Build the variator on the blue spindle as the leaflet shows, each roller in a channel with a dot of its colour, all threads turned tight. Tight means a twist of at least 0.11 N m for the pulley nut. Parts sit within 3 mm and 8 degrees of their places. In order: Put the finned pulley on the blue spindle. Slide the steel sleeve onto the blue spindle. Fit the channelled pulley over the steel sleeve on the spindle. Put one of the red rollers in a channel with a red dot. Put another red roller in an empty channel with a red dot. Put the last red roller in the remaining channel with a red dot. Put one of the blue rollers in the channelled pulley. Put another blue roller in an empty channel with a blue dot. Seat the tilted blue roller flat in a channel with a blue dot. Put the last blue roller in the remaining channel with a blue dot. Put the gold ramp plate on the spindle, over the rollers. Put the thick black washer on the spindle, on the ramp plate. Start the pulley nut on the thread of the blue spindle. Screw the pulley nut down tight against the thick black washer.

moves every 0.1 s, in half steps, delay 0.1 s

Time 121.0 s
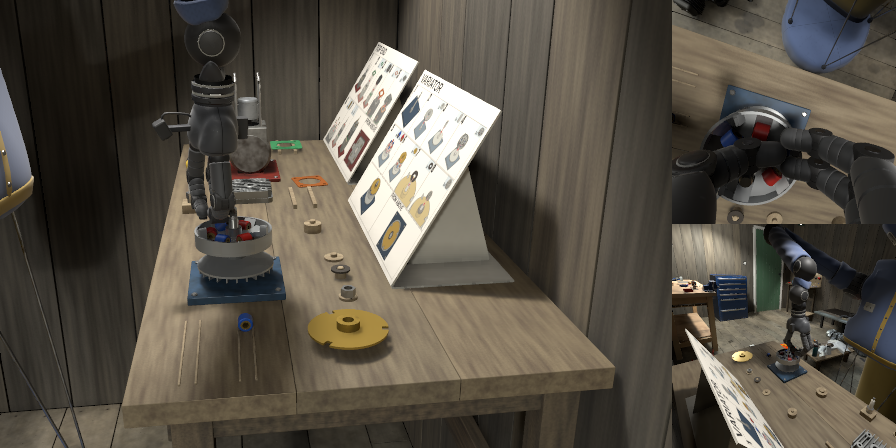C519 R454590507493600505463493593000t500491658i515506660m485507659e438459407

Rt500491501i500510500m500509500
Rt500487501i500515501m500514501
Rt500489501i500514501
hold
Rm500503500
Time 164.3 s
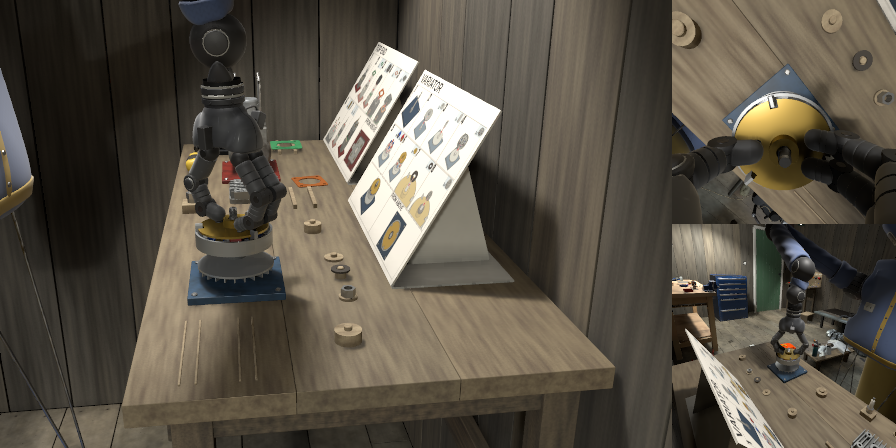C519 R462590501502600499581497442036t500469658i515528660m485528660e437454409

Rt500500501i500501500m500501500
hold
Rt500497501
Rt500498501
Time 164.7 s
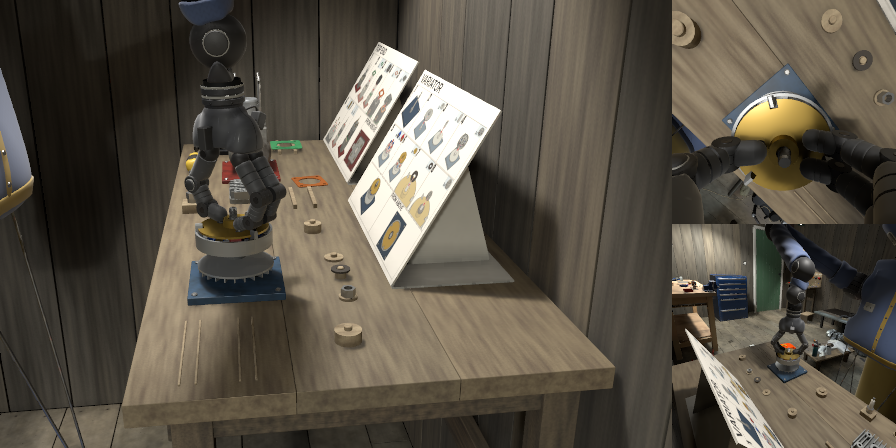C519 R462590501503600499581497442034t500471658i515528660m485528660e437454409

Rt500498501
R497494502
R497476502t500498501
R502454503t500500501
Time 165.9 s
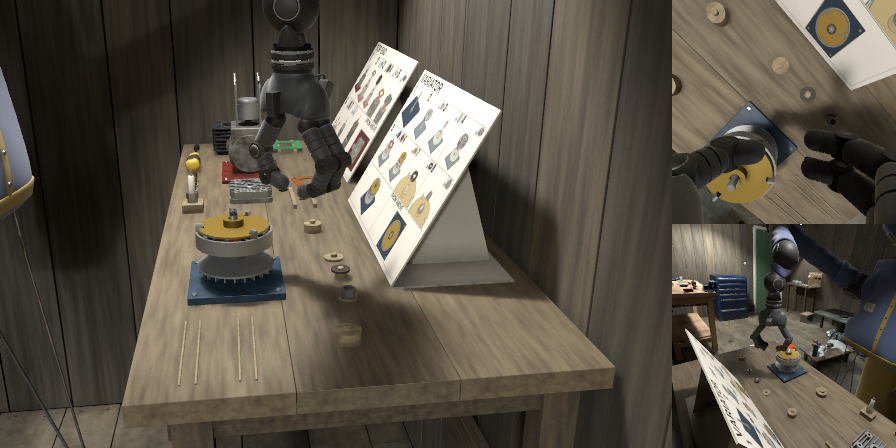C519 R491580505500600499576500435036t500470659i515528660m485528660e442453419

R555580509502506499500e543556525
R531592505
R512584504
R501564502
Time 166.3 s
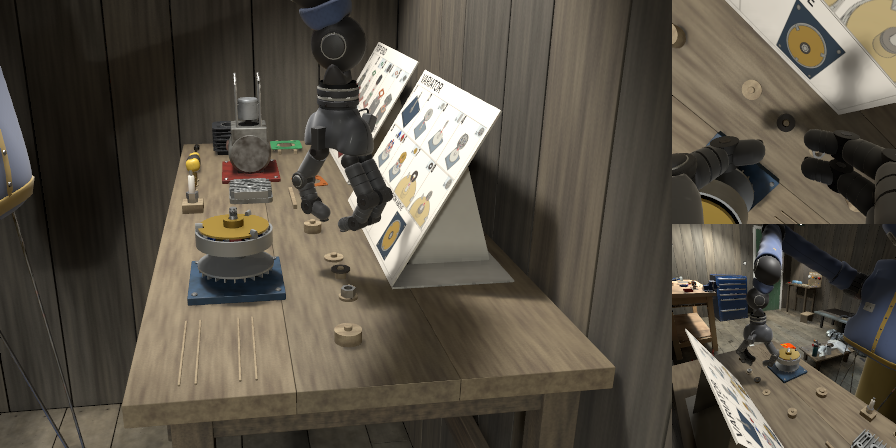C519 R501597506499600500573501432036t500470659i515528660m485528660e450464423

R497534502
hold
hold
hold
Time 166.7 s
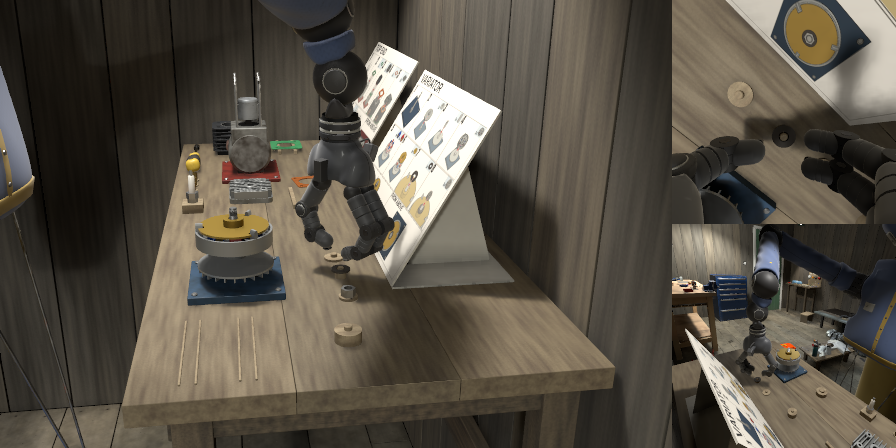C519 R501603506500600500573500432036t500470659i515528660m485528660e451467423

R498516501499500498500
R497534502
R498538504
R499530503
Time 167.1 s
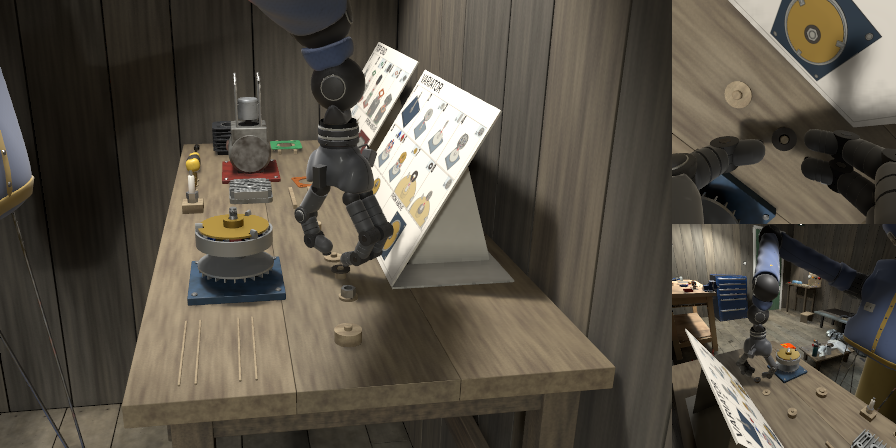C519 R501608506500600500573500432036t500470659i515528660m485528660e453470424

R497516502
R497504502
hold
Rt500504499i500496500m500496500
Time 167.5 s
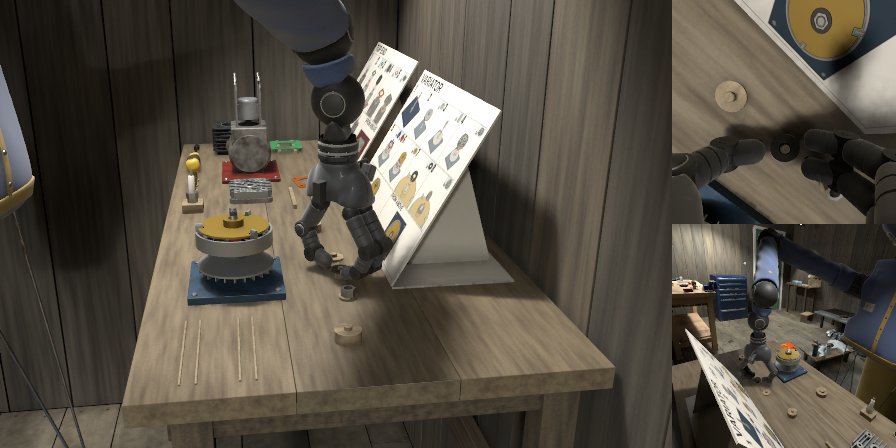C519 R501611506500600500573500432036t500470659i515528660m485528660e453472424

Rt500505499i500495500
Rm500495500
Rt500503500i500495500m500496500
Ri500495500m500496500
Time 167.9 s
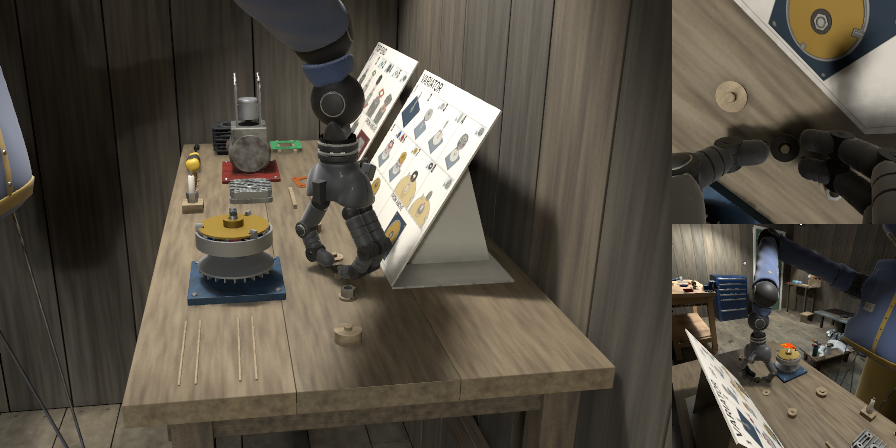C519 R501611506500600500573500432027t500475658i515524660m485524660e453472424

Rt500502500i500495500m500496500
Rt500503500i500495500m500496500
Rt500504500i500495500m500496500
Rt500504500i500495500m500496500
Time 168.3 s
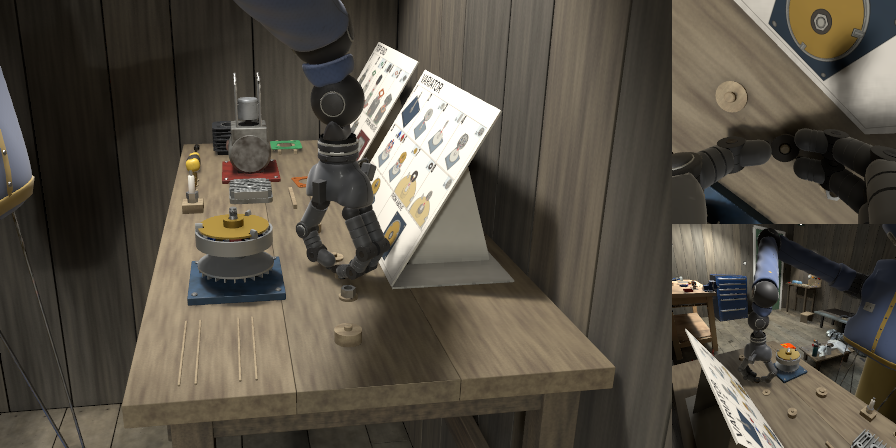C519 R501611506500600500573500432019t500477659i515518660m485520660e453472424

Rt500499500i500501500m500496501
Rm500496501
Ri500501499m500495500
Rm500495500
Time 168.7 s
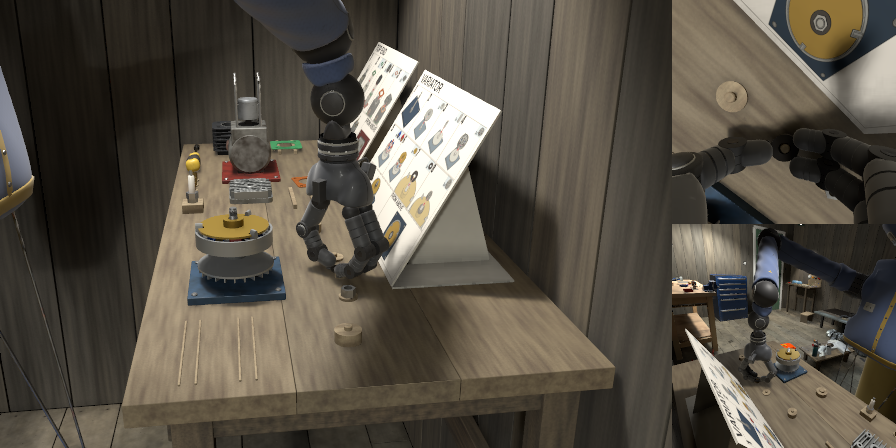C519 R501611506500600500573500432018t500477659i515519660m485516661e453472424

Rt500503499i500499499m500499499
Rt500505498i500497499m500499498
hold
Rt500503499m500499499
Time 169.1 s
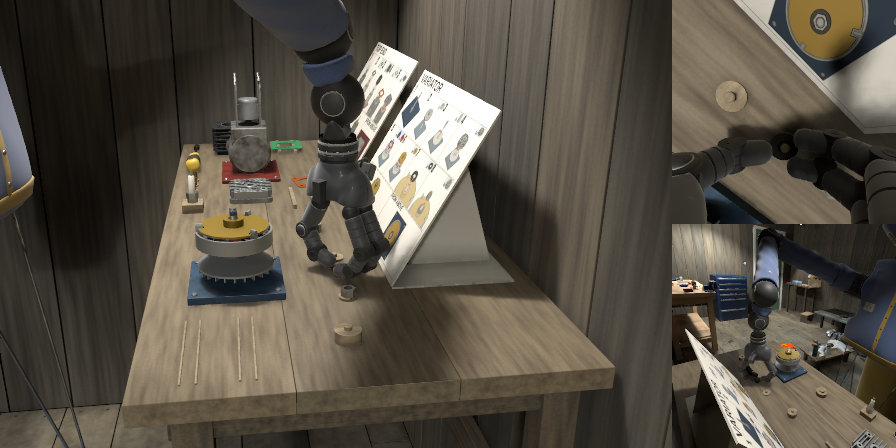C519 R501611506500600500573500432016t500478658i515519660m485514660e453472424

Rt500502500m500499500
hold
hold
R498474501t500503499i500496499m500498499
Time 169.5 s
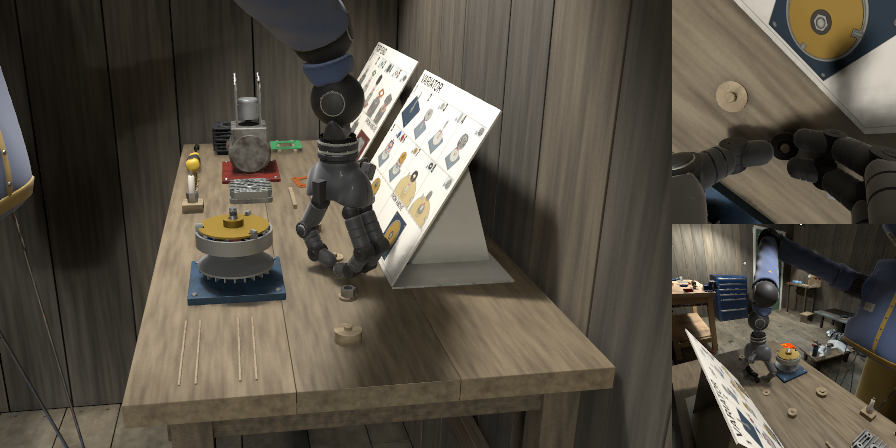C519 R501611506500600500573500432016t500478658i515519660m485514660e453472424

R498446501
R499414503
R494400501i500497499m500499500e472442496
R483392499500498500500e463434489
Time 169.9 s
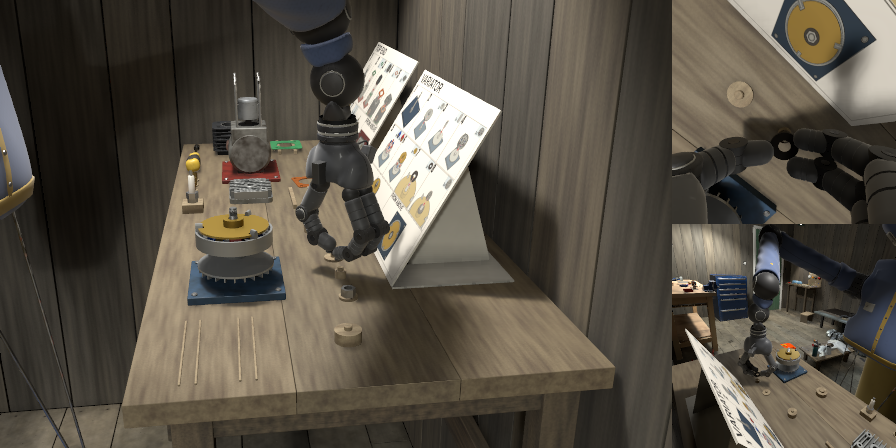C519 R501599506501600500574499432015t500478658i515518660m485514660e449462422

R465400493500494500500
R438422486500488500500i500496498m500498499
R414448481498484501500
R398472477498482501500
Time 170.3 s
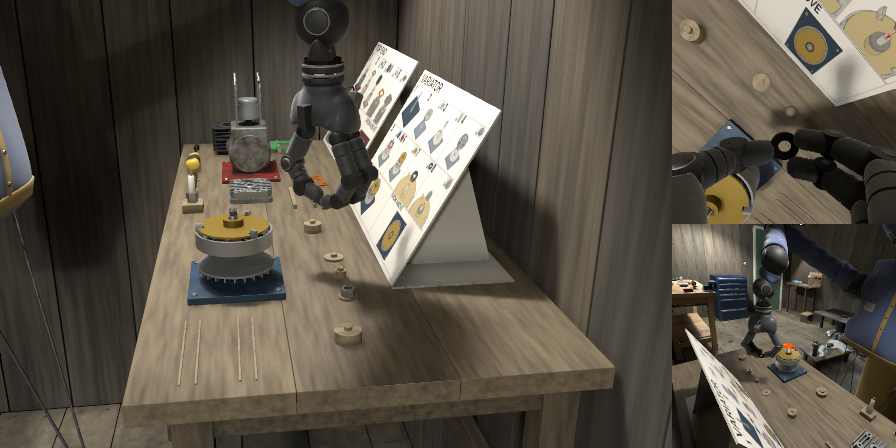C519 R492581504501600500577499437015t500478659i515518660m485514660e439451415

R392488476499482503500e461486451
R392498476499482503500e462488453
R399502479499482503500e467492457
R418508484499486503500
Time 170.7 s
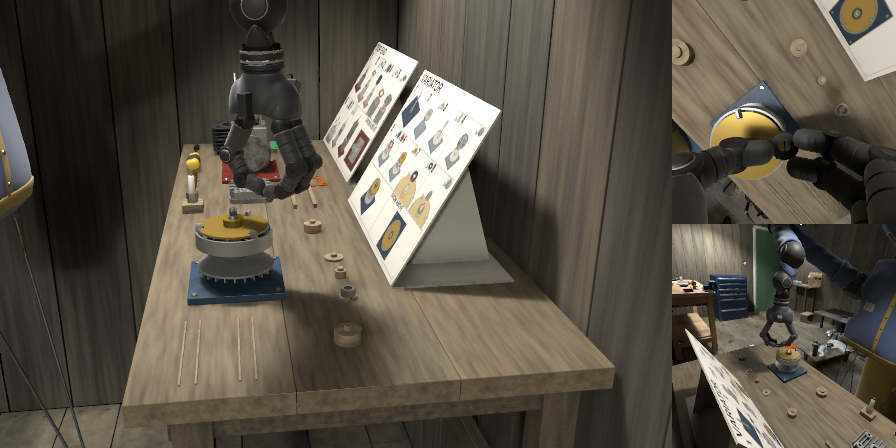C519 R470578499501600500585499447015t500478659i515518660m485514660e431447406

R445512491499490503500
R472510496
R489504502i500497499m500499500
R498500504500500500500
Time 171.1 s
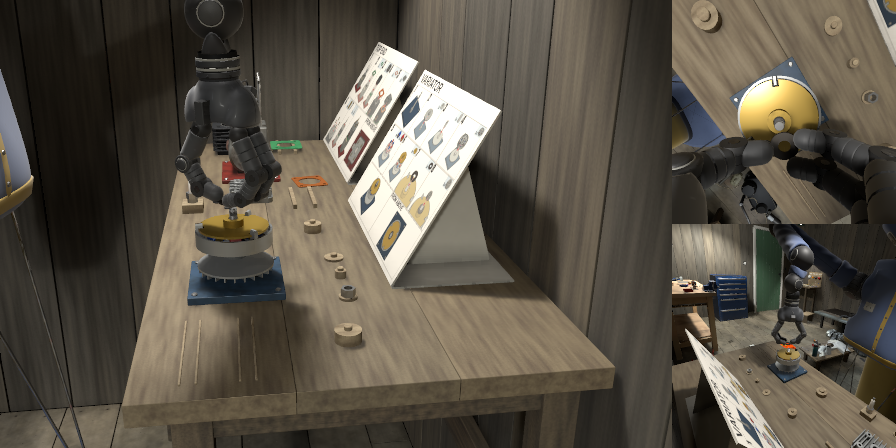C519 R461580496501600500588499453015t500478659i515518660m485514660e429448403

hold
Rt500502499
R498496504
R501500518501500502500
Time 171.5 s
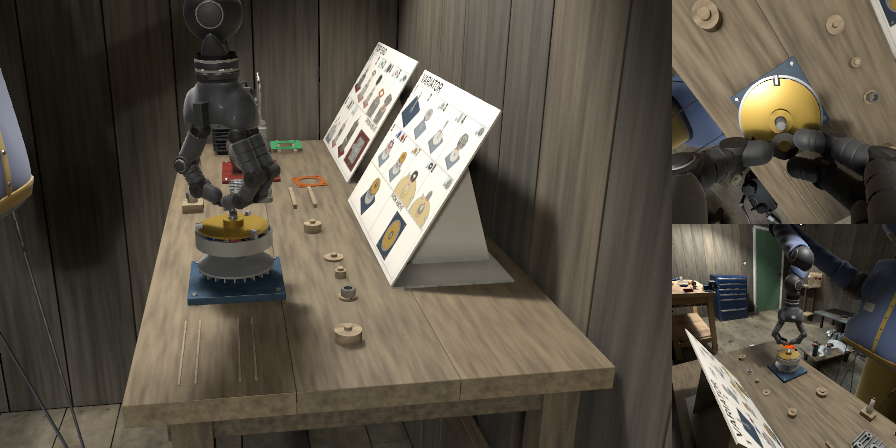C519 R461581496501600500588499453015t500478659i515518660m485514660e429448403

R504504530502500503500
R504510526
R500512512
R498516504
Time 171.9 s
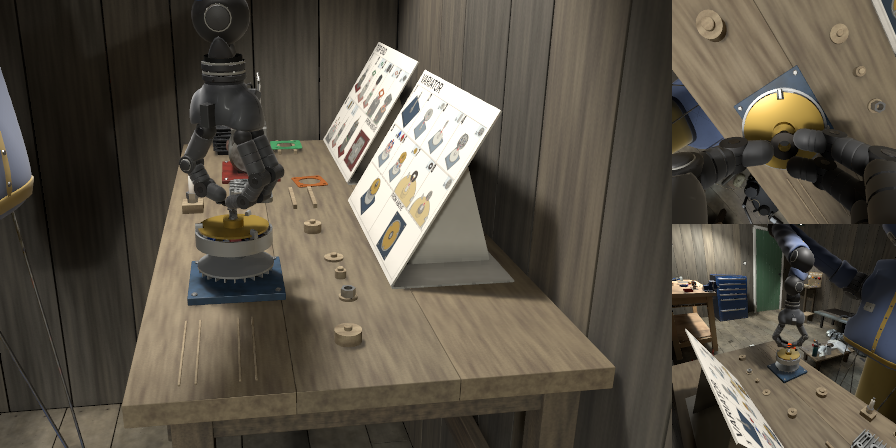C519 R462583501499600501588501453015t500478659i515518660m485514660e433450406

R498516501
R498518501
R498518501
R498512504
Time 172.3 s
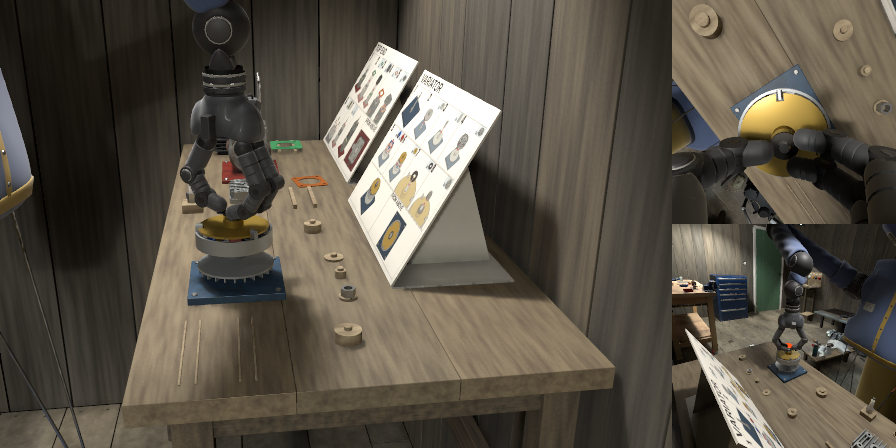C519 R462587500499600501588501453015t500478659i515518660m485514660e435453406

hold
hold
hold
R498498501t500501500i500498499
Rt500499500i500499500m500499500
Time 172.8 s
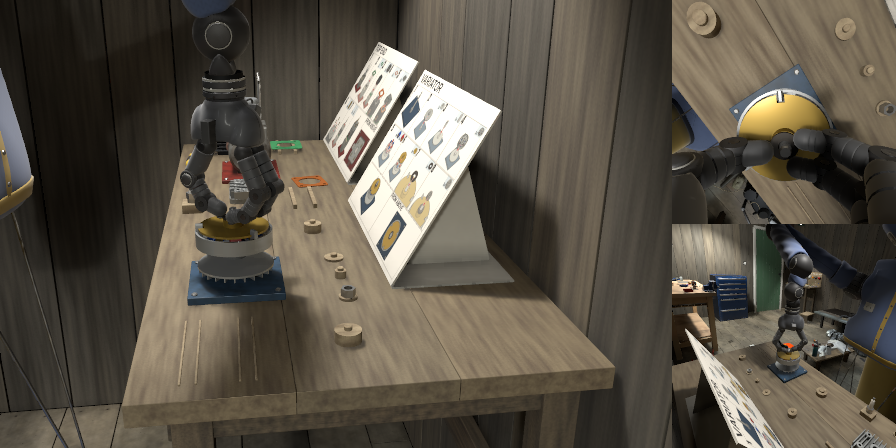C519 R461587501499600501588501453015t500478659i515518660m485514660e435453406

Rt500498500i500502500m500502500
Rt500497500i500503500m500504500
Rt500496500i500505500m500505500
Rt500493500i500508500m500513500
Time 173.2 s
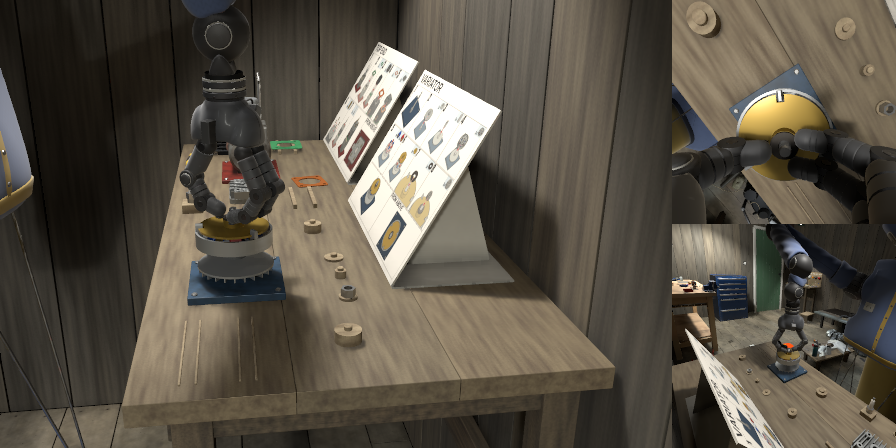C519 R461587501499600501588501453021t500475659i515521660m485516660e435453406

Rt500496500i500508500
Ri500504500m500508500
Rt500501500i500501500m500502500
hold
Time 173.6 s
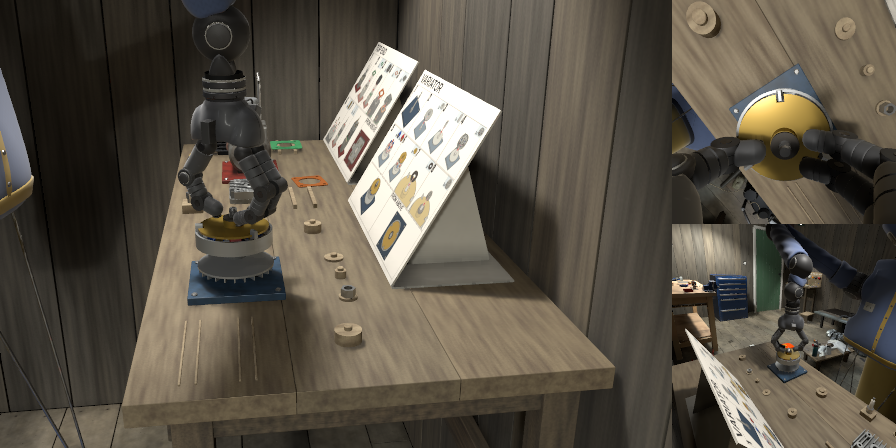C519 R461587501499600501588501453032t500472659i515527660m485527660e435453406

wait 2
R498472501t500503500i500497500m500497500e486482499
R504450500500504500500t500503499i500498499m500498499
R533446492500524500500t500502500i500497500m500498500
R568462481498544501500t500501500i500499500
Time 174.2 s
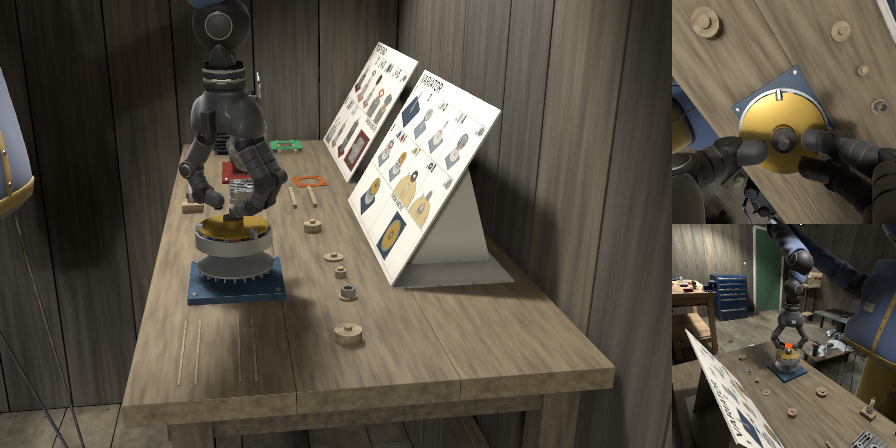C519 R462581500499600501587501450028t500474658i515525660m485525660e431449405

R596480473498560501500i500499500
R605494470498566501500i500499500m500499500e514518501
R607502469499568498500t500499500i500500501m500499500e519524505
R603510469498568497500t500501500i500499500e523530507
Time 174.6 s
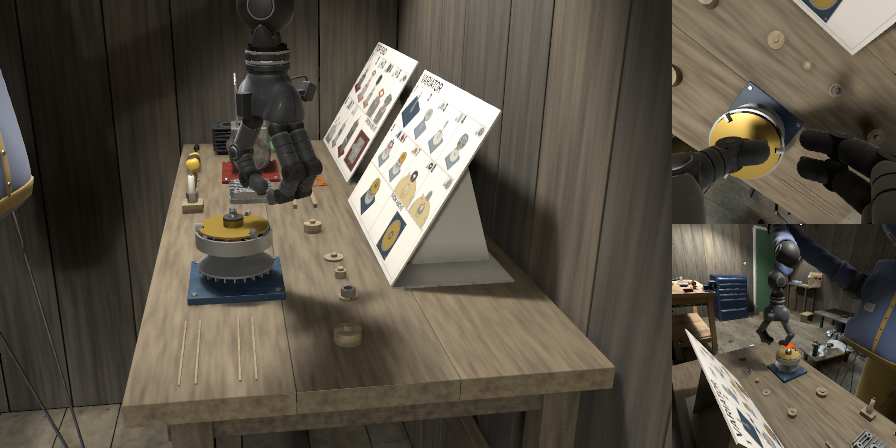C519 R483578494498600501558502418027t500475659i515524660m485524660e434452406

R593532472498564497500t500501500e533544508
R582558477499554498500t500501500e539556511
R556584485499536498500
R533598492498522497500
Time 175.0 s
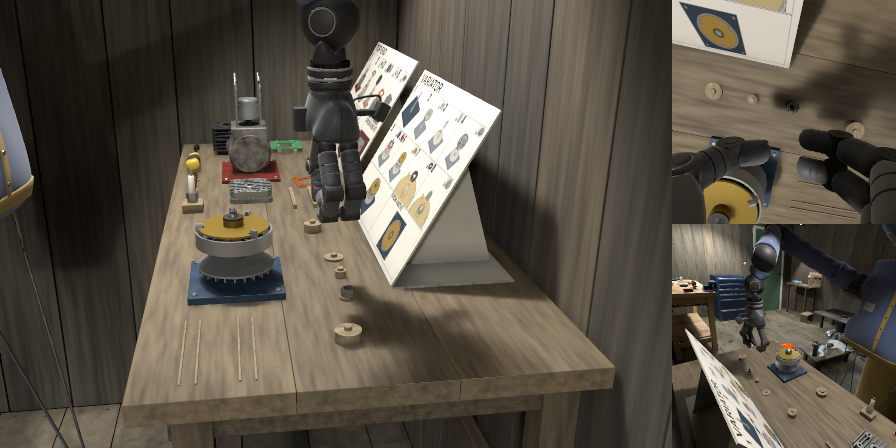C519 R501587488498600500519501402026t500475659i515523660m485523660e441462408

R512588497
R501568502
R497538502501500497500
hold
